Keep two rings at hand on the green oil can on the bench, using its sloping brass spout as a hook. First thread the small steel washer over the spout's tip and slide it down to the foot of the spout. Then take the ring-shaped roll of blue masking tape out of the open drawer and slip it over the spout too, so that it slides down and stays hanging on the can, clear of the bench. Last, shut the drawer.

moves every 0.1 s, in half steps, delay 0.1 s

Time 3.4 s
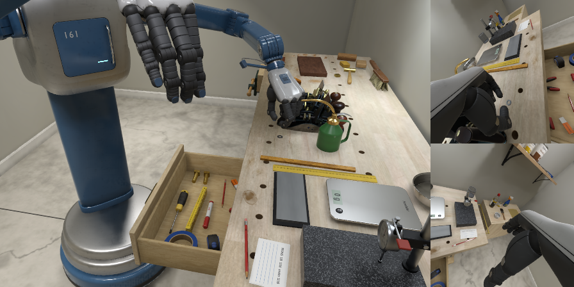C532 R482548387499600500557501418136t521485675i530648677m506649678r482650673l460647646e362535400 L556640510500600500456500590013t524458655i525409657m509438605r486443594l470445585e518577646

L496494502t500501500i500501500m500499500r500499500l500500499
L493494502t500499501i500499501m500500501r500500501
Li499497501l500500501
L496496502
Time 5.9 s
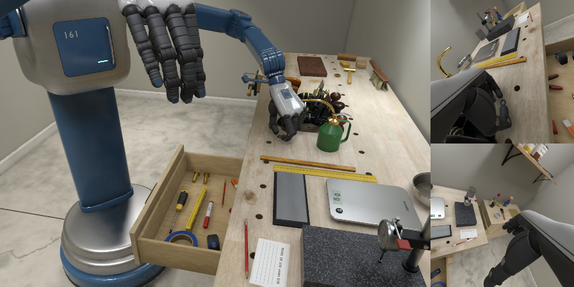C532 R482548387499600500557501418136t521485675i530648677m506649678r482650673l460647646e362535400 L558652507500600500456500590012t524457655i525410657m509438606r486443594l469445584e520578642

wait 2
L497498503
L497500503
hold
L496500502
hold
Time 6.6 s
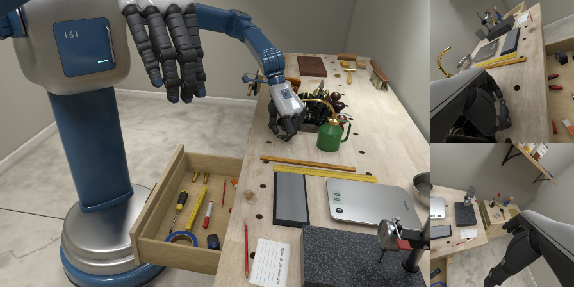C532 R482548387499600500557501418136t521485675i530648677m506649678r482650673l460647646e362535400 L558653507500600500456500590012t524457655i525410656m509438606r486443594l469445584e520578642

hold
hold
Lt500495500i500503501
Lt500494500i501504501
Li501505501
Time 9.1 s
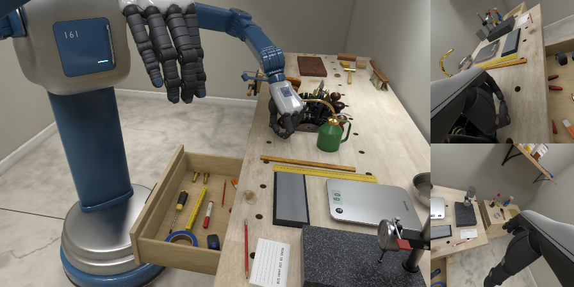C532 R482548387499600501557501418136t521485675i530648677m506649678r482650673l460647646e362535400 L558650507500600500456500590003t524452655i526417657m509437592r486440582l469441574e520577642

L477424495507508487500m500501503r500501503l501501503
L474424493511510480500m500500503
L476430491512512473500
L476442491513512468500t501496498i501504498m500500501e517484475
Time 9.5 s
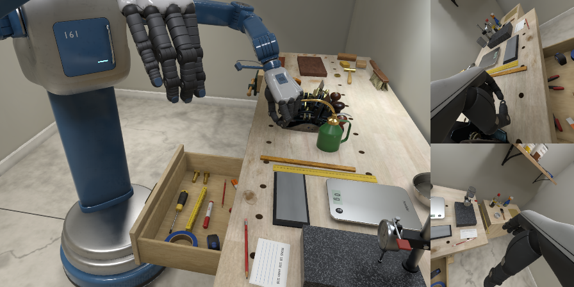C532 R481548387499600500557501418136t521485675i530648677m506649678r482650673l460647646e362535400 L555636505512599504461500592003t524452655i525417657m509438595r486441585l470442577e523569641

L477446492513512466500m500500499r499500499l500500499e512512475
L480450492513510466500i501505498m500499498r499499498l500500498
L483454492513510466500m500499497r500499497
L487462488511510464500r500499498l501499498
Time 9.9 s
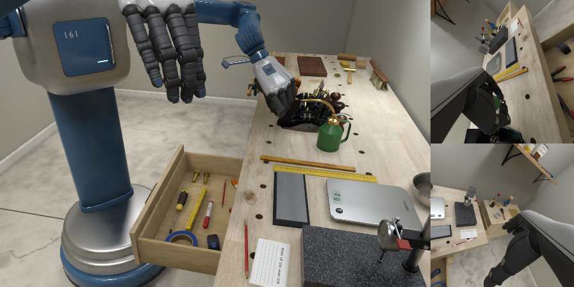C532 R482548387499600501557501418136t521485675i530648677m506649678r482650673l460647646e362535400 L552626503535593511469501595003t525452655i526417657m509437594r486441584l469442576e526567638

L492470482510510466500m500500498
L495474482510510466500
L496474480508510464500
L496474480508508461500
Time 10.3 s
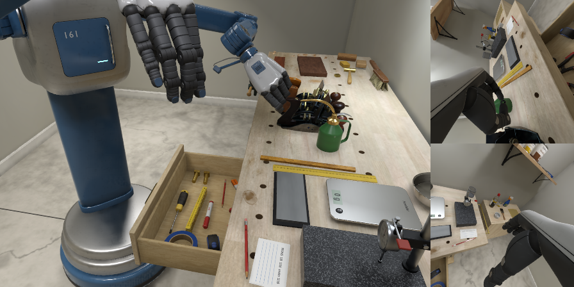C532 R482548387499600500557501418136t521485675i530648677m506649678r482650673l460647646e362535400 L553619500558581513476501597003t525452655i526417657m509437592r486440582l470441574e527577631

L496476480510508463500
L498478482508508464500
L499476483508510464500
L505476483507510463500
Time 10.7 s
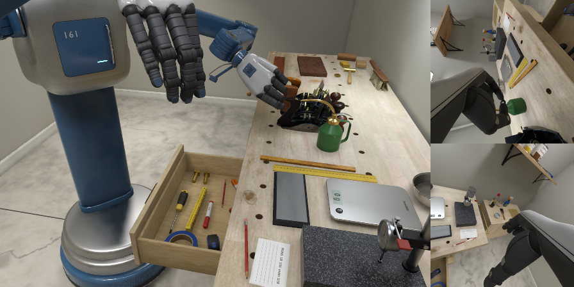C532 R482548387499600500557501418136t521485675i530648677m506649678r482650673l460647646e362535400 L554614496577563514482501598003t525452655i526417657m509437592r486440582l470441574e527586625

L508476480506508462500
L511476480504508460500
L511476480504508463500
L511478483504508463500
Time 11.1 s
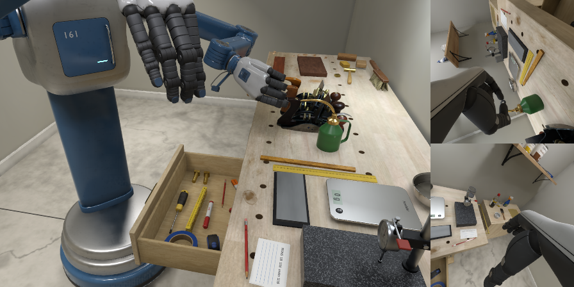C532 R482548387499600500557501418136t521485675i530648677m506649678r482650673l460647646e362535400 L557608491591540510488501599003t525452655i526417657m509437592r486440582l470441574e526591621

L512480484504508466500
L508484488503506473500
L504488493501504482500
hold
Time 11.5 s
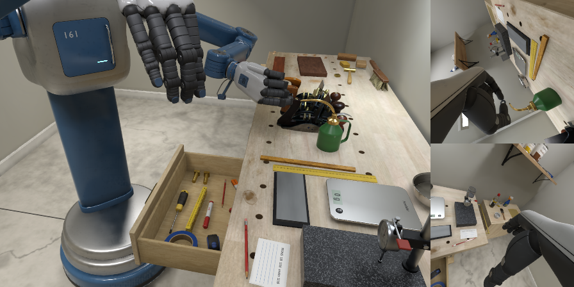C532 R482548387499600500557501418136t521485675i530648677m506649678r482650673l460647646e362535400 L560603488598520507492500600003t525452655i526417657m509437592r486440582l470441574e526594620

hold
hold
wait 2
L499498499
Lt499496499i501505497r500499499
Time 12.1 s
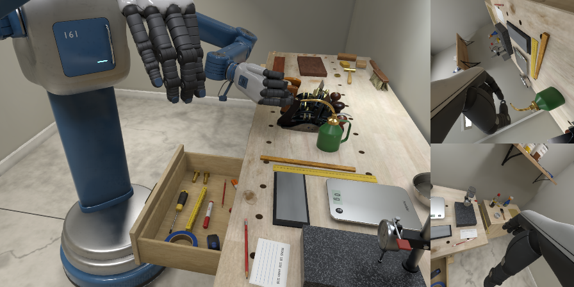C532 R482548387499600500557501418136t521485675i530648677m506649678r482650673l460647646e362535400 L560603488598518506493501600003t525452655i526417657m509437592r486440582l470441574e525594620

L499498499501500499500
hold
L496496502i501504498
Lt500497498i500503499m500500501r500501501l500501501
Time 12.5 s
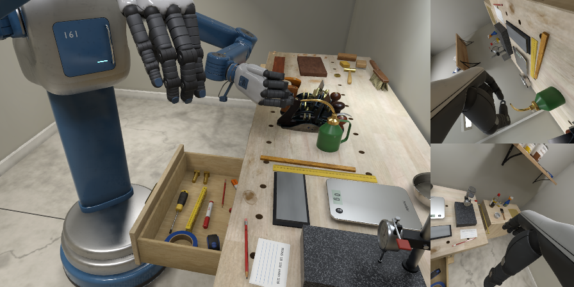C532 R482548387499600500557501418136t521485675i530648677m506649678r482650673l460647646e362535400 L560603487598517507493500600004t524452656i526418656m509437592r486439582l470441574e525594620

L499498501m500501503r500501502l500501502
L501504501t501496498r500501503
L504510501m500500503l501501502
L507516501
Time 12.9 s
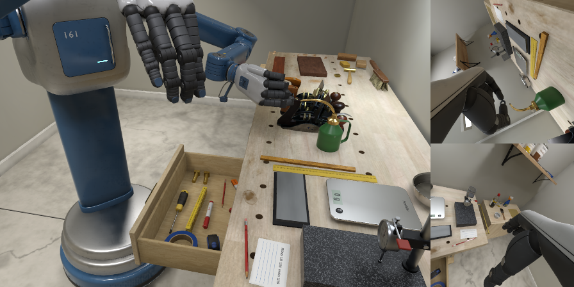C532 R482548387499600500557501418136t521485675i530648677m506649678r482650673l460647646e362535400 L561604488598517507493500600003t524452655i525418657m509438594r486441584l469442576e525594620

L511516500
L514512499500502500500
L513506501
L510500501
